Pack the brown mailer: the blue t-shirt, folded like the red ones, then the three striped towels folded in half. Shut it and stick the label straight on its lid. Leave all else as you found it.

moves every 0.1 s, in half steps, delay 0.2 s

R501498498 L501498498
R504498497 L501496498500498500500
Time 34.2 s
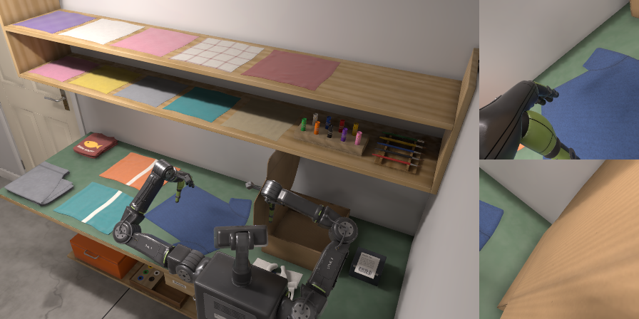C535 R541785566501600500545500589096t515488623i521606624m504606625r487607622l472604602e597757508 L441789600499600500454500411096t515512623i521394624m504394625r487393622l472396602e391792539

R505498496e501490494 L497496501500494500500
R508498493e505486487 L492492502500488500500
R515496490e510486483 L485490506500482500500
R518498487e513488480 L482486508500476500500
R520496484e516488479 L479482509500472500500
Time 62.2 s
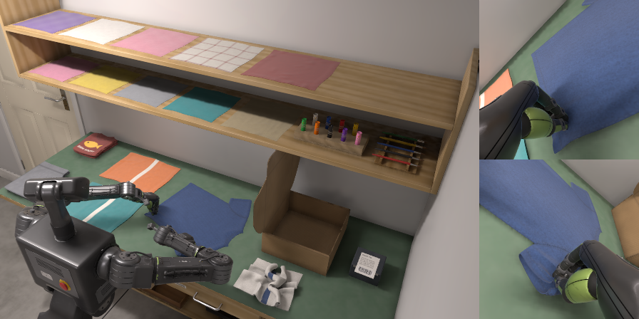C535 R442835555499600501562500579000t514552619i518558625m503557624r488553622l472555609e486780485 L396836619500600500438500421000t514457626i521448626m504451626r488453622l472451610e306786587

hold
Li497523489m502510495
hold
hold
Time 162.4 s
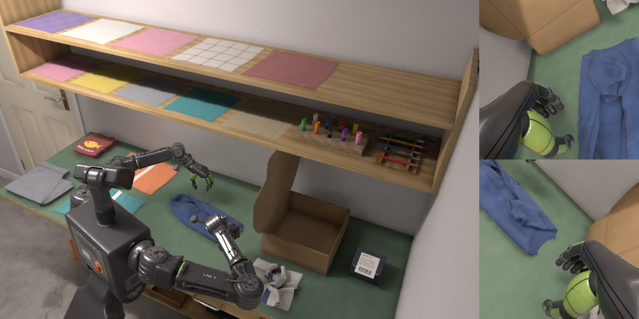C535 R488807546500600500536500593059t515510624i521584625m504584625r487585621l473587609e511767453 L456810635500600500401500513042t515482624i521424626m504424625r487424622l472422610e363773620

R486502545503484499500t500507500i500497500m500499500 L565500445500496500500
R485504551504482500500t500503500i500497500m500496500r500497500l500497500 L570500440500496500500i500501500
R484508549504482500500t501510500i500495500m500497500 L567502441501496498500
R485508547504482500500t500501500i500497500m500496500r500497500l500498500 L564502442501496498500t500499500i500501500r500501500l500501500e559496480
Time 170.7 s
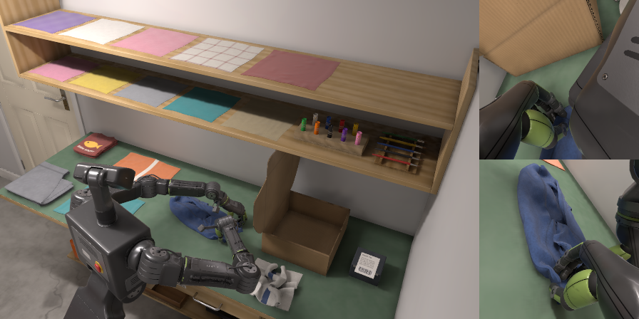C535 R481835578499600507481493598012t516536622i521565625m504563624r487560621l473562610e509783478 L499836601502600500400502498006t515462623i521441625m504441625r487445622l472443610e399783602

R498504495500500500500t501508498i499492498m500497499
Rm500498500
Rt501505499m500498500r500499500l500499500
Rt500503499m500498500r500498500l500498500
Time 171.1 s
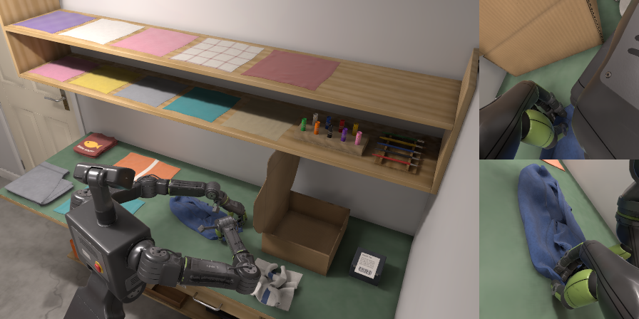C535 R481835578498600507481492598004t516542621i520562624m504560624r487559621l473561610e509783477 L499836601502600500400502498006t515462623i521441625m504441625r487445622l472443610e399783602

Rt500502500i500494499
Rt500499500i500496499m500498500
Rr500499500 Lt500502501i500501500
Rt501505498i500493498m500497499r500498500l500499500 Lt500497499i499503499m500501499
R497502496t501508497i500492498m500497499 L496498500t501491497i499506498m500503499
Lt501488496i499507498m500504499
Rt501507498 L498498499
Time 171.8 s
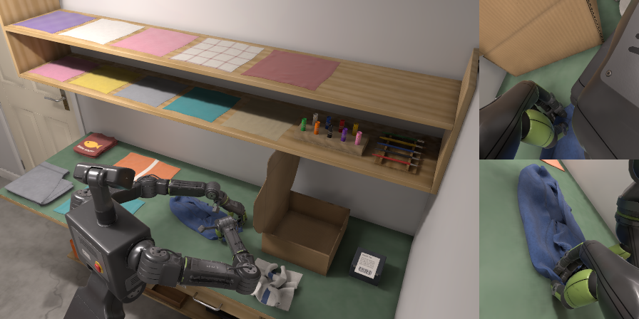C535 R481835578498600507481492598003t516541621i521561624m504558624r487556621l473558610e509783477 L499836601502600500400502498002t516460622i521444624m504441624r487445622l472443610e399784602

Ri500492498m500497499 Li500506498r500501500l500501500
Rl500499500 Lt501490496i500507498m500503499
R497502496t501507497m500496499 L498496499r500502500l500502500
Rt501508497i499491497r500499500
R497502496l500499500 L498496499t501489496m500503499
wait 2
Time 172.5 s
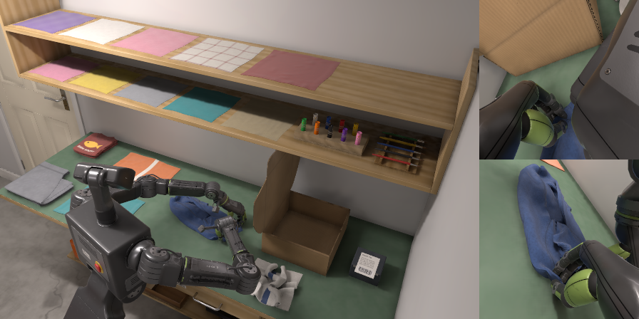C535 R481835577498600507481493598002t515542622i521559625m504558625r487554621l472556610e509783477 L499836601502600500400502498000t515458622i521444625m504443624r487447622l472445610e399783602

R497496498498500499500m501496499 L497492501i499508497m500503499
R496490500495500497500 L495486502498500499500
R494478503493500496500 L491476504497500498500
R489466508491500495500t501509497m500495498 L490466506496500495500t502488496l500501500
R488460509490500494500l500499500 L489460508496500495500
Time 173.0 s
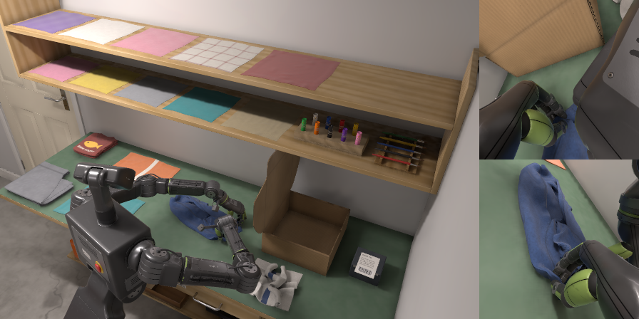C535 R480833577500600504481496598002t515541622i521559625m505558625r487554621l472556610e509781479 L499833601503600499400502499000t515458622i520444625m504444625r487447622l472445610e398783603

R488460509490500494500r500499500 L487462507496500495500r500501500
R493470505493500496500i500492498e503474524 L490472506m500504498
R494482503497500498500e501484514 L495482502498500499500
R496490500498500499500 Li500509497
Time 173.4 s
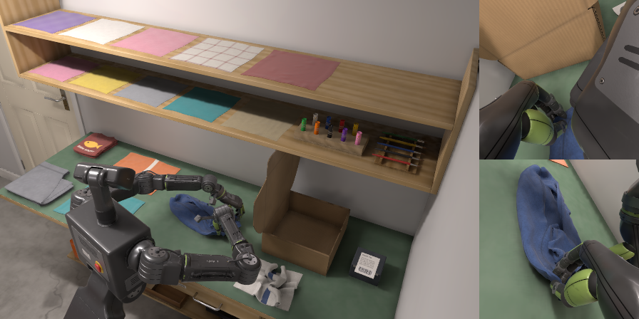C535 R479825579504600497481503598002t515541622i521559625m504557625r487554621l472555610e510776485 L497826603506600496400506498000t515458623i520444625m504444625r487448622l472446610e395781606

Rt501510496i500491497 Lm501504499
R498498499t501511496m500495498l500499500 L497498501
hold
Rr500499500 Lt501488495r500501500l500501500
hold
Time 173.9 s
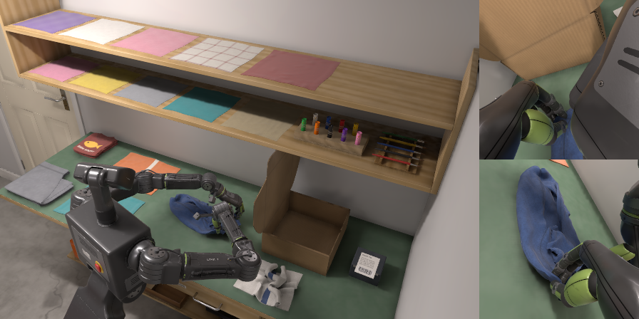C535 R478825579504600497481504598002t515541622i521558625m504557625r487553621l472554610e510776486 L497825603506600496400506498000t516458623i521444625m504444625r487448622l472447610e395780606

hold
R496492500 L497492501
R493484501499500497500 L495484504499500497500
R489472503497500496500 L492472507497500496500
R483464506496500495500 L489464512496500495500
R477456508497500494500 L484456516495500493500
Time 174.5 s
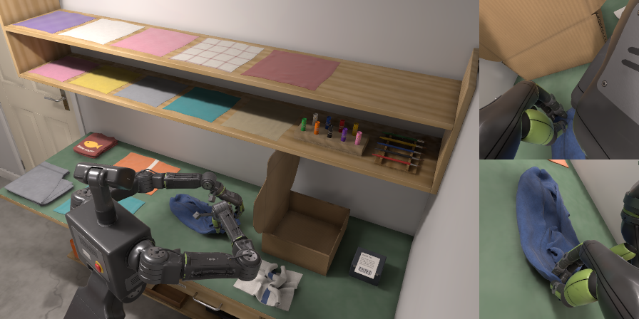C535 R478823579505600496481505598002t515541622i521558625m504557625r487552621l472554610e510774487 L496823603507600495400507498000t516458623i521444625m504444625r487449622l472447610e393780607

R475450511495500493500 L481450522493500492500e476484519
R473448512495500493500 L478450522493500492500
R471450516493500492500 L477450521493500492500
R470454517493500492500 L474454522492500493500
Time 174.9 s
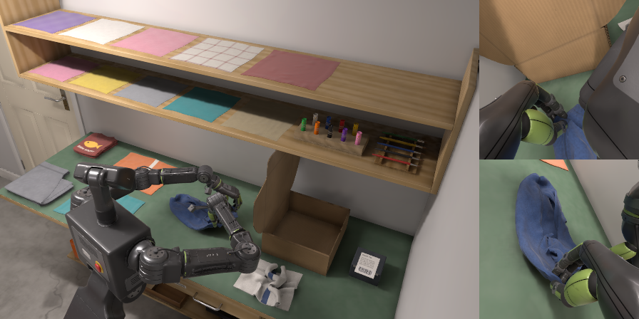C535 R474813581509599493481509598002t515541622i521558625m504557625r487552621l472554610e509769494 L494814607512599491401512498000t516458623i521444625m504444625r487449622l472447610e388777611

R470456520495500493500 L471456523492500493500
R472460521495500493500 L471462523495500493500
R474466518494500494500 L473468519497500494500
R480478512496500495500 L481478514497500496500
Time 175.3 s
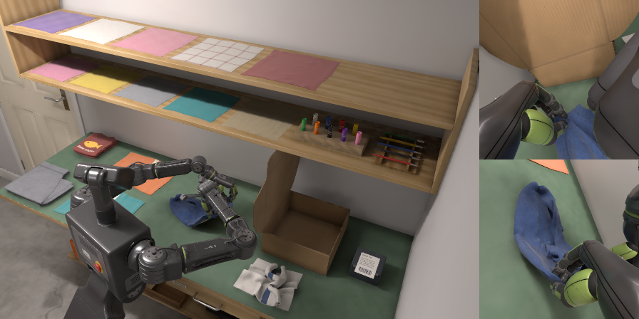C535 R468804585515598489482514597002t515541622i521558625m504557625r487552621l472554610e505762504 L488804612518597486402517497000t516458623i521444625m504444625r487449622l472447610e382776614

R487486507 L489486508
R495492502 L495492502498500499500
hold
hold
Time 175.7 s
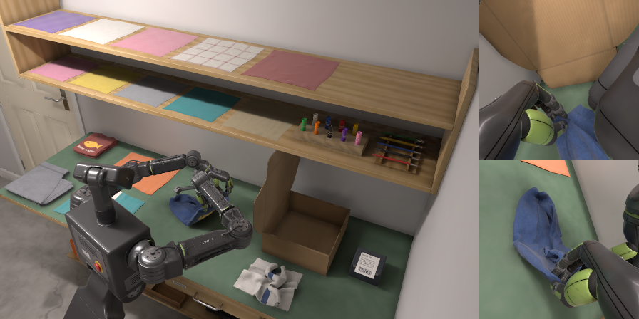C535 R464800588518597486483517597002t515541622i521558625m504557625r487552621l472554610e503760508 L485800615520597484402520497000t516458623i521444625m504444625r487449622l472447610e379775616

hold
hold
L500500496
hold
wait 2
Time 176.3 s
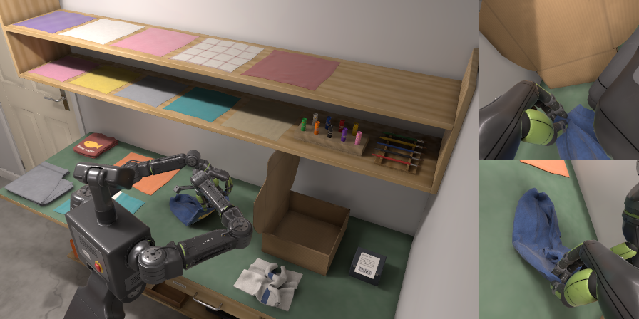C535 R464800588518597486482517597002t515541622i521558625m504557625r487552621l472554610e503760508 L485801614521597484402520496000t516458623i521444625m504444625r487449622l472447610e379775616

B500501500
B499509500
R498498499 B499521500
B498534500
B497544500
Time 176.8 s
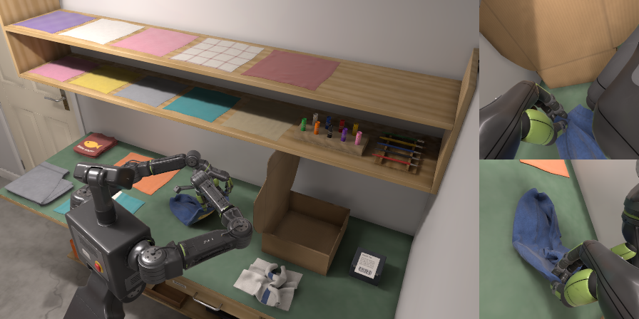C535 R463800588517598486482517597002t515541622i521558625m504557625r487552621l472554610e500760511 L484801615520597484402520497000t516458623i521444625m504444625r487449622l472447610e376775618

B496552500
B496556499
B497556499
B497554499
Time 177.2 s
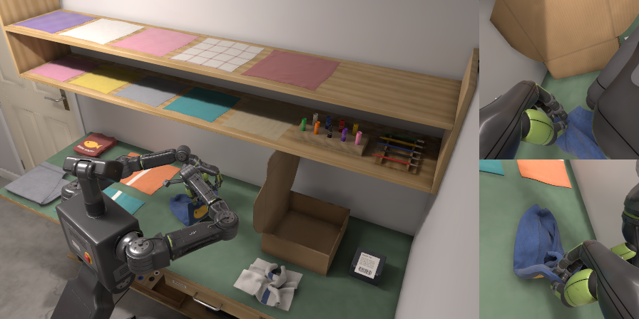C535 R446800602518597486482517597002t515541622i521558625m504557625r487552621l472554610e483760524 L467801628521597484402520496000t516458623i521444625m504444625r487449622l472447610e358775631

B497548500
B497539500
B498528500
B499515500
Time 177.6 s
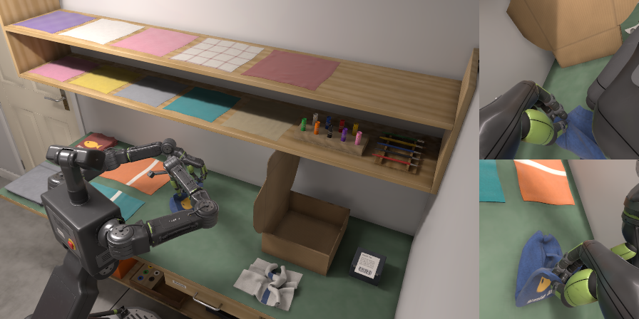C535 R429800616518597486483517597002t515541622i521558625m504557625r487552621l472554610e467760537 L450801642521596484402520497000t516458623i521444625m504444625r487449622l472447610e343775644

hold
hold
hold
hold
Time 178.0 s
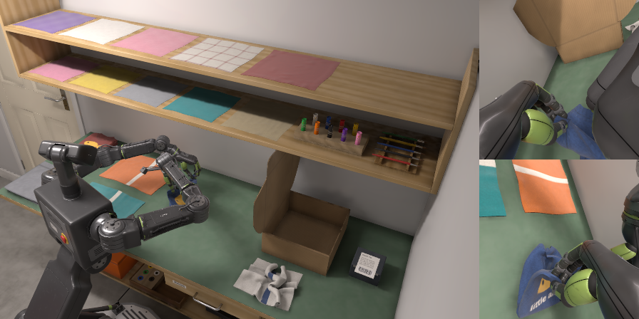C535 R425800619518597486483517597002t515541622i521558625m504557625r487552621l472554610e464760538 L446801645521597484402520497000t516458623i521444625m504444625r487449622l472447610e340775647

hold
hold
hold
hold
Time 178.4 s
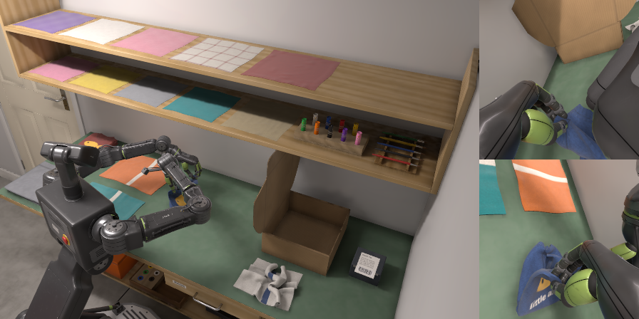C535 R425800619518597486483517597002t515541622i521558625m504557625r487552621l472554610e464760539 L446801645521597484402520497000t516458623i521444625m504444625r487449622l472447610e340775647

hold
hold
R495502502499500497500 L495500502499500497500
R491506504497500496500 L491504504497500496500
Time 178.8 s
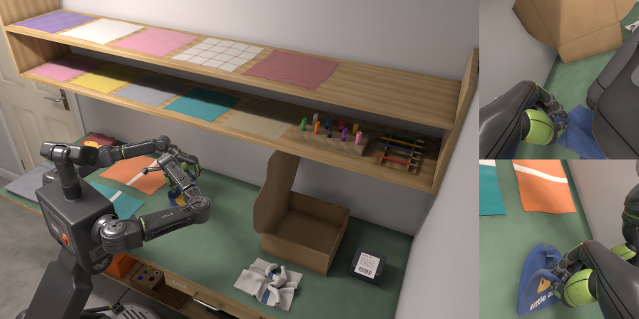C535 R425800619518597486483517597002t515541622i521558625m504557625r487552621l472554610e464760539 L446801645520597484402520497000t516458623i521444625m504444625r487449622l472447610e340775647

R483512509495500493500 L485512510495500493500
R479520513491500488500 L481516514492500489500
R474526518487500486500 L474524518489500487500
R470530520488500484500 L473528519487500486500
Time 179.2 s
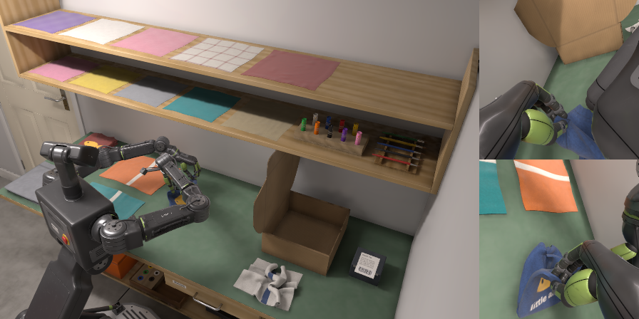C535 R423802620522596483483521596002t515541622i521558625m504557625r487552621l472554610e461760544 L444803647524595481403524496000t516458623i521444625m504444625r487449622l472447610e335779647

R471532518488500484500 L473530519488500484500
R474532518488500484500 L474530518488498484500
R477532517488498484500 L475532516487500486500
R478534515486498483500 L478532515487500486500
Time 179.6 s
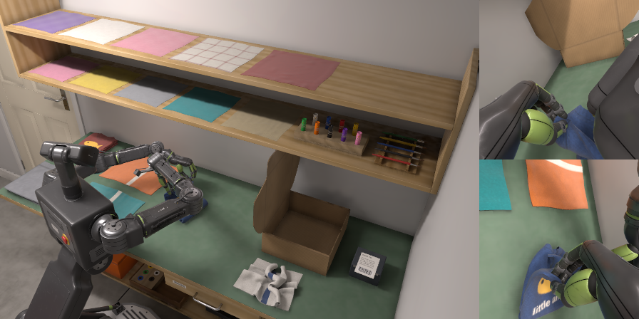C535 R417809624533591474487532594002t515540622i521558625m504557625r487552621l472554610e452760555 L439809651534590473406534494000t516458623i521444625m504444625r487449622l472447610e327788646

R479532513487500482500 L481534514488500484500
R480532512487500482500 L481534514486500483500
R480534512486500483500 L479536513486500483500
R483534511486500483500e445530533 L480536512486500483500t501488495
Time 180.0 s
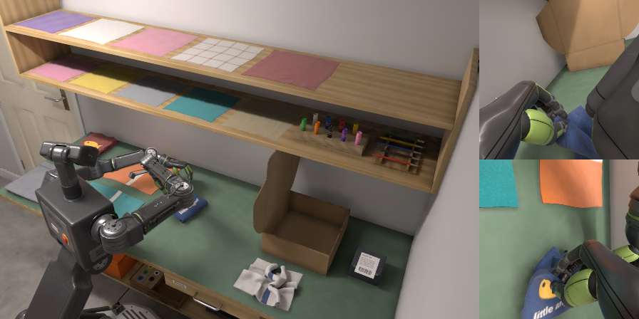C535 R413816628544583465491542590002t515540623i521558625m504557625r487552621l472554610e441761564 L434817654544583465411544490000t516458623i521444625m504444625r487449622l472447610e322797642

R485530510488500484500 L483534511488500484500
R487526507490500485500 L488530509489498487500
R492516502494498490500 L493520505493500492500
R496508500497498494500e479518509 L495510502496500495500
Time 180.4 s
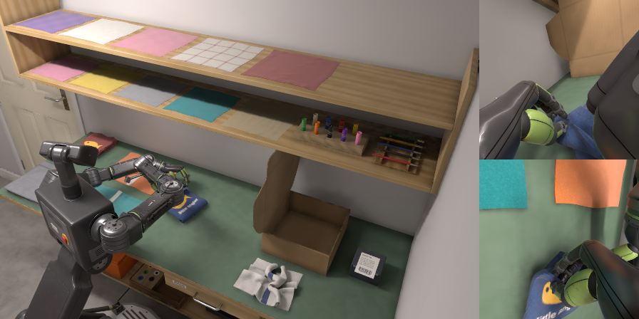C535 R410823631553573457497552585002t515540623i521558625m504557625r487552621l472554610e430766571 L431824657554573458417553485000t516457623i521444625m504444625r487449622l472447610e321805637

R498504499
L500500496
hold
hold
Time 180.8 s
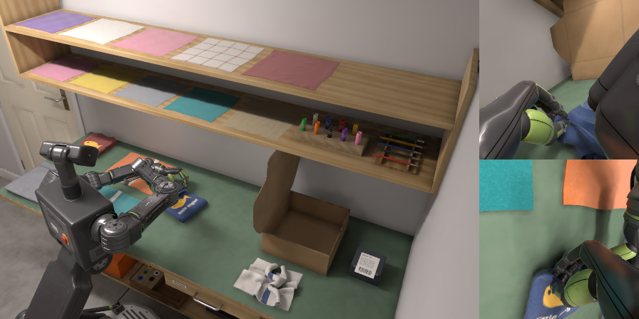C535 R409826631557569456499555584002t515540623i521558625m504557625r487552621l472554610e428768572 L430827658556570455418555484000t516457623i521444625m504444625r487449622l472447610e321807636

hold
hold
R502496497 L501496498
R503496495
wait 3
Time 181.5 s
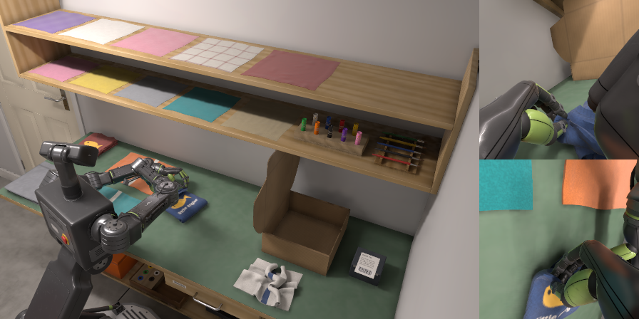C535 R409825631557569456499554584002t515540623i521558625m504557625r487552621l472554610e428768571 L430826658556570455418555484000t516457623i521444625m504444625r487449622l472447610e322807636

R500500496 L502498497
R503502495 L504500493
R507504492 L507504492
R509504489 L508506490
R506504490 L508506490
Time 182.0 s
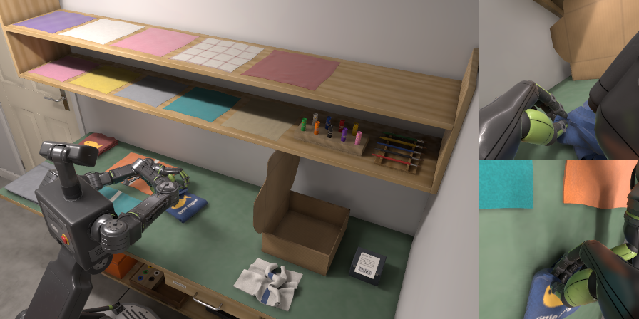C535 R410826630557569456499554584002t515540623i521558625m504557625r487552621l472554610e429769571 L431827657556570455418555484000t516457623i521444625m504444625r487449622l472447610e322807636

R504502493
R502498497t501504499i499498499m500501500r500505501l499505500 Lt500496498i500503498m500499499r500494500l499494500
R498496499t500490501i499509500m500510500r500515501l499512501 L497496501t500512501i500491500m500489500r500486501l499488501
R496494500t500480502i500516501m500516501r500519500l500521500 L497494501t499522501i500483500m500484500r500481501l499479500
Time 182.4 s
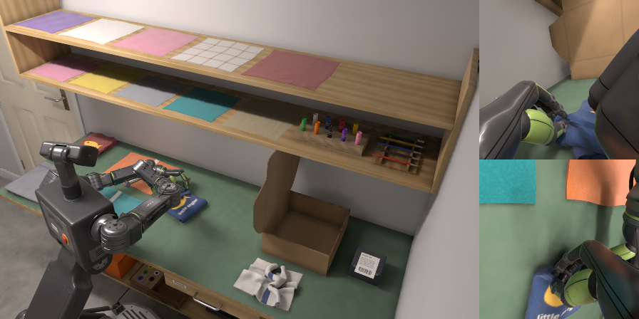C535 R411827629557569456499554584002t515540623i521558625m504557625r487553621l472555610e430769570 L432828656556570455418555484000t516457623i521444625m504444625r487448622l472446610e323807635

R496494500t500478501i500516500m500514500r500513500 L497494501t499524502i500482501m500486501r500481500l501482500
R497494501t500486501i500510500m500510500r500510500 L496494500t499515501i500489500m500490500r500488499l501489499
R497494501i500503500m500504500l501504499 L496494500t500507500i500496500l501495499
R497494501t500499500 L496494500t501503500m500498500
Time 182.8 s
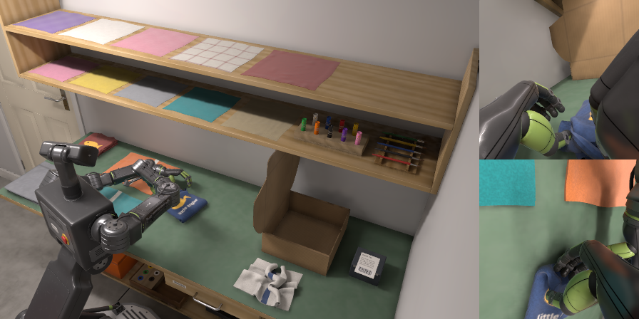C535 R410826630557569456499554584038t515520624i521574625m504572625r487571622l472575610e429769571 L431828657556570456418555484037t515479624i521426625m504428625r487427622l472425610e323807635

R496494500 L496494500t501503500
R496494500 Lt500501500
R496494500 L498494499
L496494500t500499500
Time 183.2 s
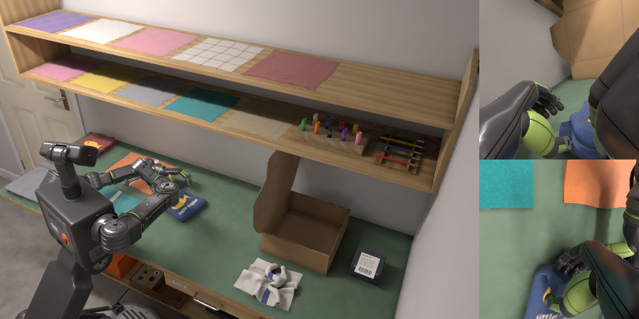C535 R409826631557569456499554584040t515519624i521574626m504574625r487575622l473577609e429769571 L430827658556570456418555484041t515482624i521425625m504426625r487425622l472424609e322807636

R497494501 L495494502
R495492502501500503500 L494492503502500501500
R489490503504500505500 L492488507504500505500e492484514
R484486505509500509500 L485480515507500508500
